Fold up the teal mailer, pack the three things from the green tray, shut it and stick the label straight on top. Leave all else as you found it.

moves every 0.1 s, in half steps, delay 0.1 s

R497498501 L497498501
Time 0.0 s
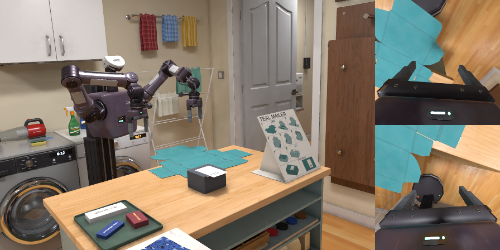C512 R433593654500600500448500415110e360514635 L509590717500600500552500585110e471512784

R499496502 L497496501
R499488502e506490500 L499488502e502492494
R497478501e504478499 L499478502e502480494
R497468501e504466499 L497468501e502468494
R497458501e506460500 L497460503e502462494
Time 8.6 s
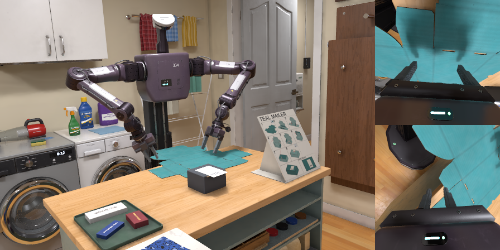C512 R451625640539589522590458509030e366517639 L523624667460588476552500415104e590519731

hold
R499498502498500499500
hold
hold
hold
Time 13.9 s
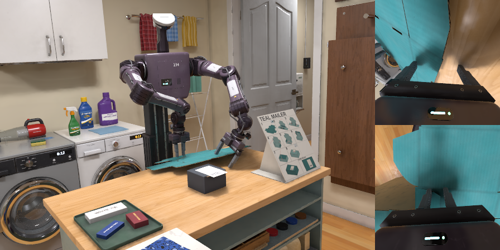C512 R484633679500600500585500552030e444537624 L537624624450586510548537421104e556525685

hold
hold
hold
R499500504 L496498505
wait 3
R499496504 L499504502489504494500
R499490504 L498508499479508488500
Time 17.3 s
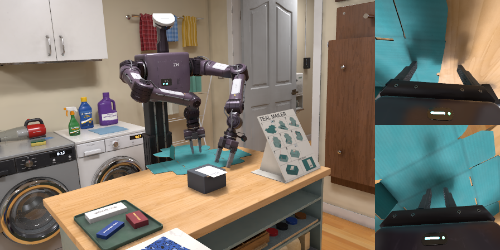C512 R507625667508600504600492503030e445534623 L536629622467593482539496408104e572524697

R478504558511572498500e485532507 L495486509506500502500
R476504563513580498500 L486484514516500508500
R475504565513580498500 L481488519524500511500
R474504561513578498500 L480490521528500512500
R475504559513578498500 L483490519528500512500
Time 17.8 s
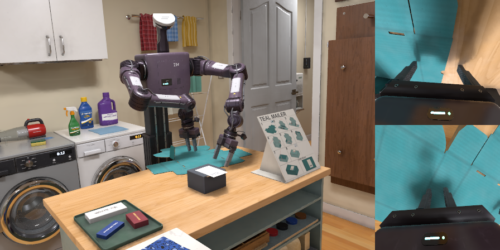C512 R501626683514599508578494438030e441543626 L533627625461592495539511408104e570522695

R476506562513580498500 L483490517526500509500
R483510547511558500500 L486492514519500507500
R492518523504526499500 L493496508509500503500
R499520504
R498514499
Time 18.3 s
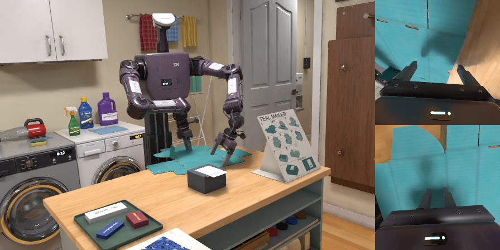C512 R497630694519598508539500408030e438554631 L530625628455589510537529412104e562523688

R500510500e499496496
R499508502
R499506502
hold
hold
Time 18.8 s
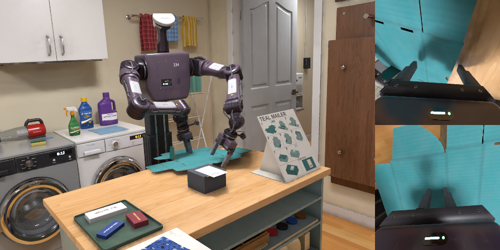C512 R497632694519598508539500408030e437554631 L531625628455589510537529412104e562523688

L499498504
L497496509504500501500
L492494516509500505500
L489496519511500506500
R499496502 L491496518509500503500
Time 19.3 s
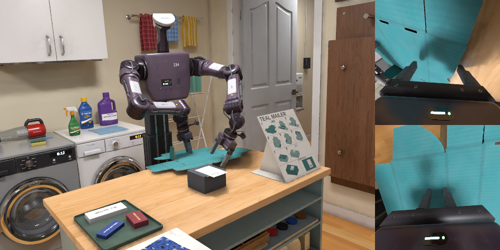C512 R497632694519598508539500408030e437554631 L530625630453587514537534413104e561523687

R501480496 L496496511506498502500
R505466487
R517470457502500494500 L498500506500500500500
R531482430506500489500
R534488415506500489500 L497498501
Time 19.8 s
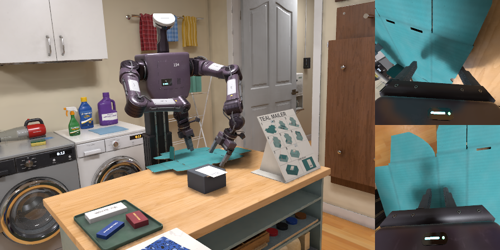C512 R500627687522597509539500408030e435551628 L529625632452586517537537415104e560524687

R535488413505500487500
R536490415507500479500e436472482
R535494419512500472500 L499498504
R533498423520500456500
R527504429524500445500
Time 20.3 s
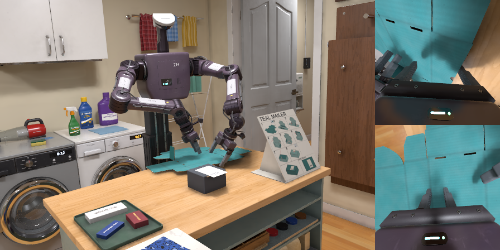C512 R511624664540590518540501408030e418544623 L529625632452586517537537415104e560524687

R513510451514500460500
R503514484
R503516503
R502518505
R501518504
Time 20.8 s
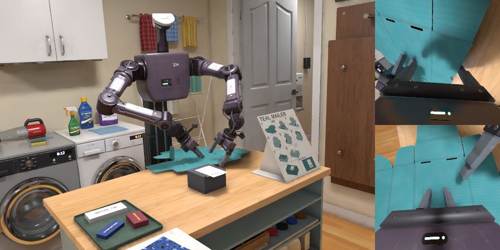C512 R513628655559577525540500408030e403546626 L529625631452586517537537415104e560524687

R499520504
R497516503
hold
hold
R497518503499500502500 L497488516497500501500
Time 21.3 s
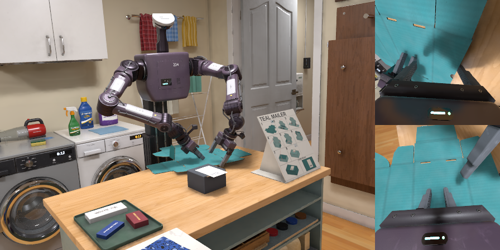C512 R513629655560576526540499408030e403547626 L529625631452586517537537415105e560524687

R497520501 L494476530492500497500e547474529
R497522501499500502500 L489466543485500495500
L481458555481502493500
L474464569478502490500
R498522499 L470476574477502488500
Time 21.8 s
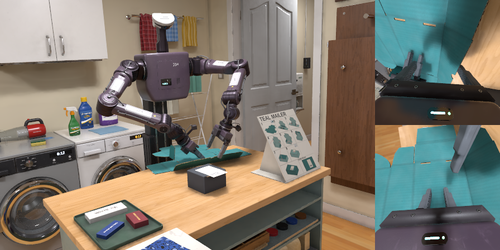C512 R513629655561574527541500409030e403547627 L527616638457590503539521411105e574517698

L472490568474502489500
L474502561475500491500
L476510555487500495500
L478516552
L482520545e503510510
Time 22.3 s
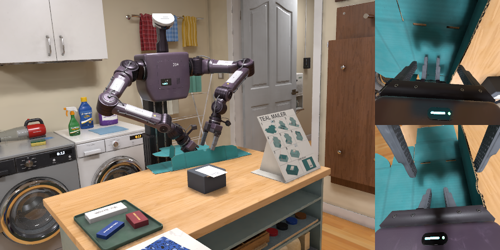C512 R513629655561575527541500409030e403547627 L520615654466593484541499409105e585517716

L484524539e502506505
L484524539
hold
hold
L489516530513504505506
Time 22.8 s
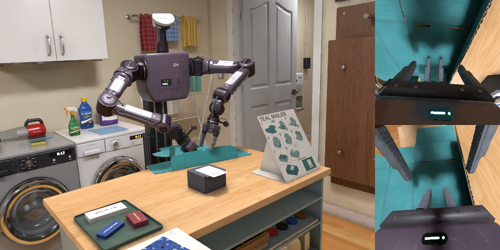C512 R513629655561574526540499408030e402548627 L519617656468592479542494409108e587517719

L500502506
L512488479
L525492452509502503500
L536504434506502502500
L538514433
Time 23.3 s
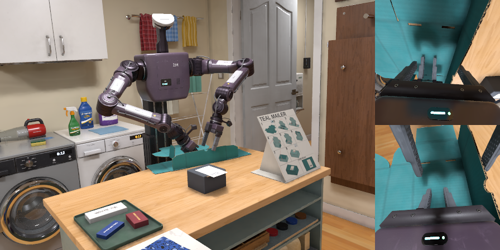C512 R513629655561575526540499409030e402548627 L522615649465593485540500408104e585516715

L535514438504500501500e475502457
L521512463
L508514488
hold
L502504501
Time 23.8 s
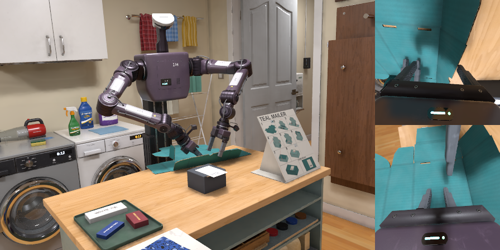C512 R513629655561575527541500409030e403547627 L528619638464593488539503408104e580518706

L502500501
hold
R498520499497500503540 L502500501500500500460
R497516501499500502540 L502500501500500500460
R497512501499500502540 L502500501500500500460
R497510501499500502540
R496510505499500502540 L499498502
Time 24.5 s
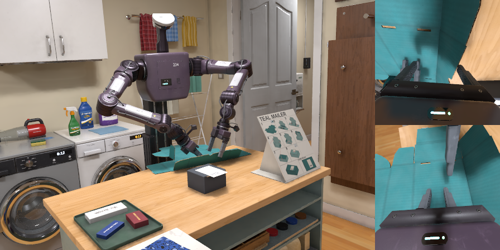C512 R513629655561574527541499409037e402547627 L528620638465593488539503408104e580518706

R494510511499498502540 L499498504500500500460
R493510514499498502534 L498498506500500500460
L498498506498500499460
L499500502498500499460
L499502502500500500466
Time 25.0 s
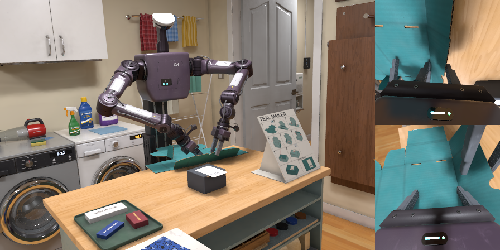C512 R514629655562574527541500409099e402547627 L528619638465593487540502408034e580518707

R495508502
R491486488
R486468468497498508500e497470484 L507506492
R484474442488492523500e529458472 L518510479496492499500
R481498428478488543500e569458467 L530512464496484499500
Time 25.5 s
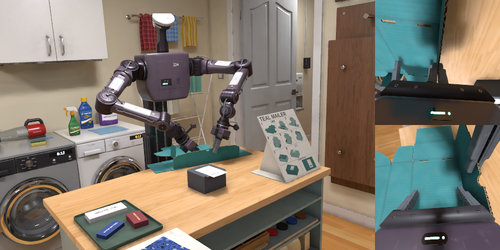C512 R512626652560575527542500409100e401544626 L528618639464592488540504408003e580517707

R482506419473484552500e596458468 L535512455497482497500
R478506418474484550500e595460476 L534514457497484497500
R459500430e530470487 L522520474
R440496447499498504500 L510526491497496497500
R430496452505500491500 L503528499
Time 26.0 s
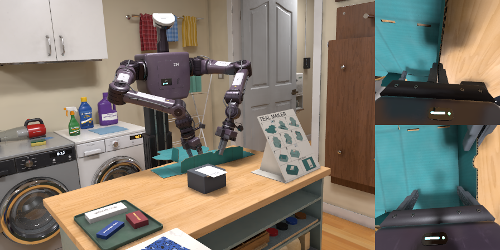C512 R505626631526595516552500415100e417534619 L534618629465592484551505414003e578518704

R432496453506500489500
R436496452506500489500
R440498453508500490500
R436500458506500494500 L504528499
R433500466503500497500
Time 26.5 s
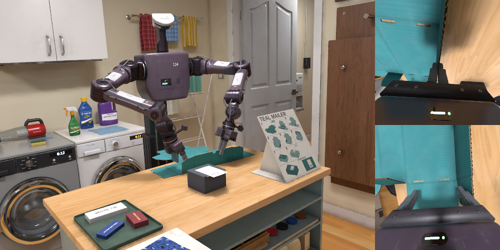C512 R486625619534592521552500415100e397531622 L535618629465592484551504414003e578519704

R432500470501500496500
R442498467501500496500
R484494450e506488494
R533490442
R571492480
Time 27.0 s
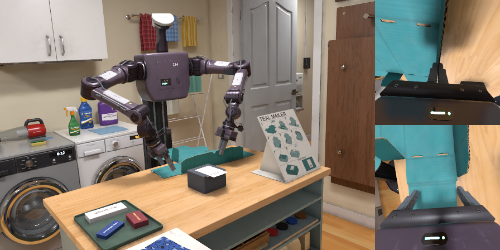C512 R471624608538590522552499415100e388527625 L534618629465592484551504414003e578519704

R580500532
R537516570499500502500
R493528587499500504500
R517524578495500509500
R570516567491500514500e574518482
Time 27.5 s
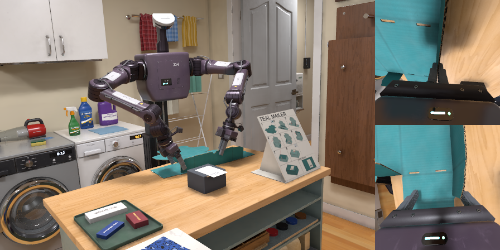C512 R483626617536591522552500415100e394531623 L535618629465592484551505414003e578519703

R601510563490500518500
R601508557490498518500
R565504540494498511500
R521500512
hold
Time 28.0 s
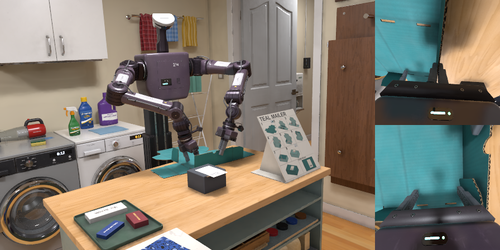C512 R503629632523596514552500414100e417536619 L535618629464592484551505414003e578519703

hold
hold
hold
hold
hold
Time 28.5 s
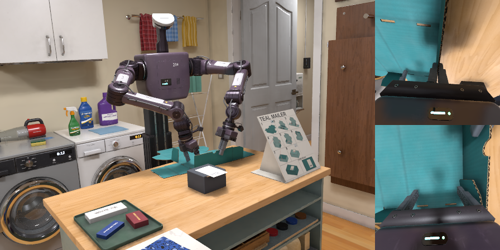C512 R502629632524596514552500415100e417536619 L535618629465592484551505414003e578519704

R503502497
hold
hold
R457500477505500491484
R415496458510500482500
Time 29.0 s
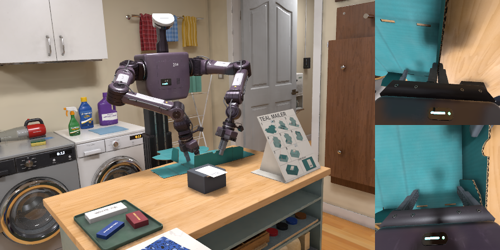C512 R503629632524596514552500415100e417536619 L535618629465592484551505414003e578519704

R397494468516500474500
R404490500519500469500
R427488551523500464500e383482548
R452484593527500459500e401484552
R465484613529500455500e418490554
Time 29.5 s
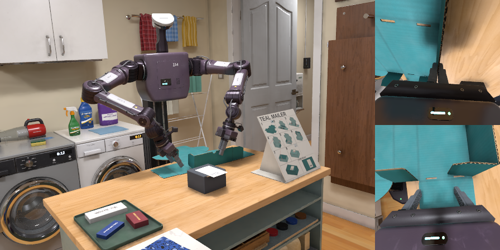C512 R480627631547584528552500415084e384532627 L535618629464592484551505414003e578519704

R475484608525500458500e442498545
R513490583516500474500e483510517
R552498550
R557500514503500499500
R539498484
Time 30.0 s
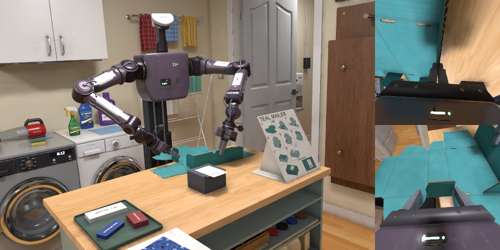C512 R479623655568562540552499415084e374533635 L534618629465592483551504414003e578519704

R523480472505500493500
R516462472509500486500
R518458468510502482500
R524460462509502482500
R526466456509500482500
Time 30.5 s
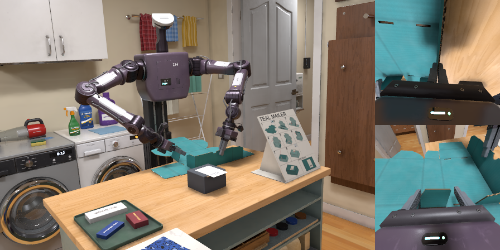C512 R486617650572553544552501415085e376534634 L535618628466592482553503415003e578519704

R529472453509500482500
R530482451509502482500
R527490452509502482500
R525498458507502487500
R523508459
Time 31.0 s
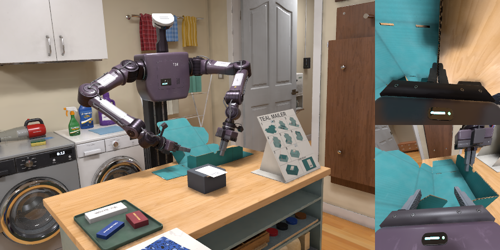C512 R492611639579536549552500415085e381536632 L535619628467592481553502415003e578519704

R520520460
R517526464
R507528479
hold
hold
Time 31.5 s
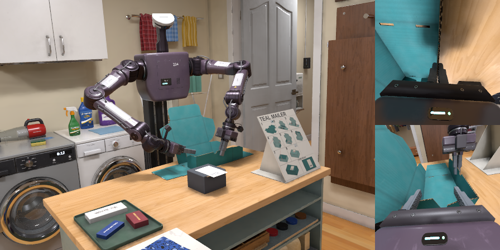C512 R498611630581532550552502415083e387539629 L535619628467592481553502415004e578519704

R490522503
R491522501
R495520490493492502500 L499522508503502499500
R501518479493486502500 L500522506503498499500
R503518480496490501500 L501522504503496499500
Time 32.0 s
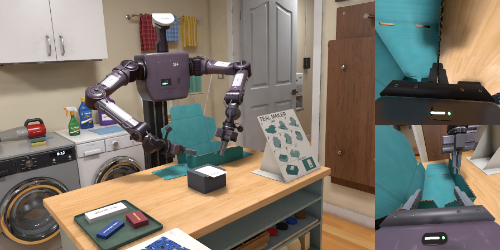C512 R498611628579533552555501416083e389539628 L535619628467592480554502416003e578519704

R503514486 L499520504503496499500
R501512490
R500514489
R499514491
hold
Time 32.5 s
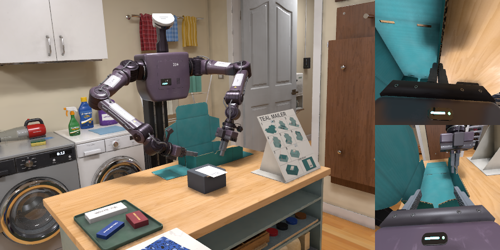C512 R499612625577533554558499418083e394540626 L535619628467592480557503418003e578520704

hold
hold
R494512504499500502475 L504516508501500498540
R490514509497500501500 L507510511501500498540
R492518512496500501500 L507510511501500498540
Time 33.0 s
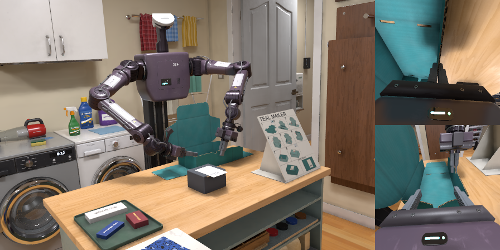C512 R499613624578533554557499418083e394540626 L535619628467592480557503418003e578520704

R493520513494500500500 L507508511499500497540
R497520514496500501500 L507508509501500498540
R502522505494502500500 L506502506500502500540
L529502521497500501540
L554504540495500502540
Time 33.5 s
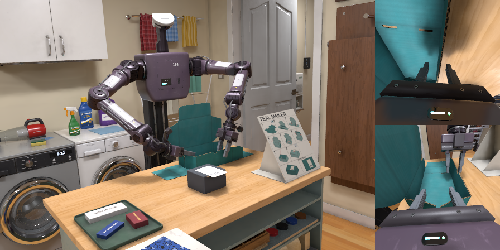C512 R498613626578533553558496419059e393540627 L537620630468593481556502417043e579520706

L564504552495500502540e533492556
Re507502498 L566504555497500501540e528488554
L565504550497500501500
L561504551497500503500
L536508559496500505500
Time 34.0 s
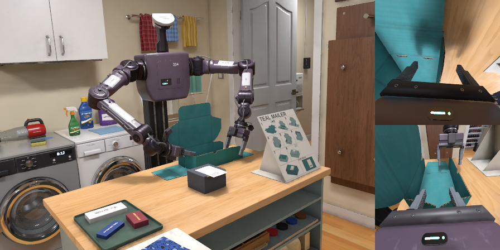C512 R499613626578533553558496418058e393539626 L554621643467591477557500418099e587518721

L509514565496500505500
L472526573
L441532566501500498500e505510529
L420524516505500491500
L410514462512500485500
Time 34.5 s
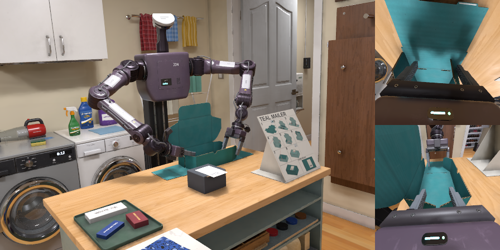C512 R499613626578534553558496418058e393539626 L549627660466591476557499418100e591519736

L402510434514500484500
L409508434512500485500e448510376
R499520502 L441504458505502491500e462502421
L482500485501502496500e485500471
Le497506497
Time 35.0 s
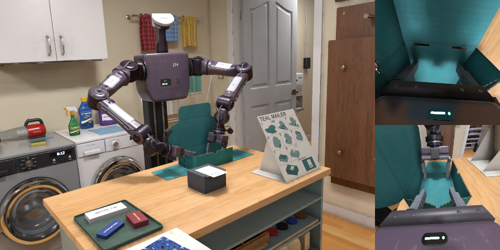C512 R499613626578533553558496419059e393540626 L529629648477596484557500418099e582522711

L509498505499500502500
L541494527496500505500
L578490555492500510500
L596486570491500514500e544480615
L598486572491500514500e532476613
